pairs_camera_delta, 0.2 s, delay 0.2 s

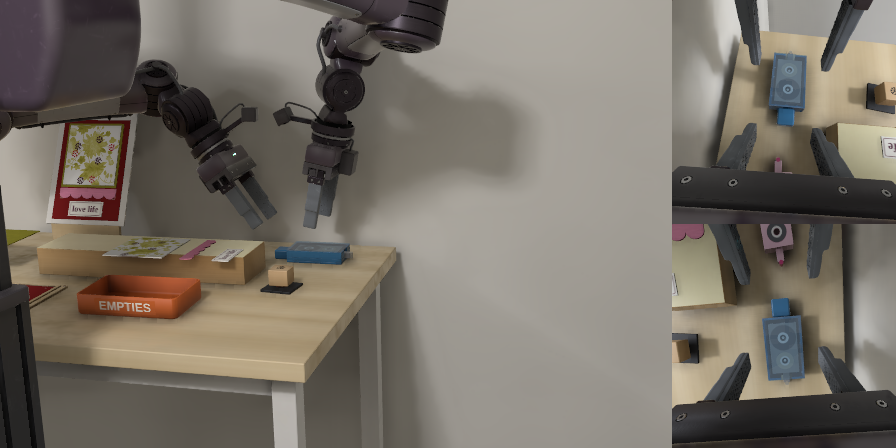R -28 -16 1513, -17 94 29, 26 -24 94, 76. L -123 -14 1543, 58 81 4, -26 24 -93, 60. Base. Camera 1223, -3 -97 -24

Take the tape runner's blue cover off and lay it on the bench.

R: position x=+2 y=+36 z=+8 rotation rx=+0.1 ry=+0.0 rz=+0.0 | L: position x=+21 y=+38 z=+1 rotation rx=+0.4 ry=+0.3 rz=+0.5 | base forward=+0 left=+0 turn_left=+0.0
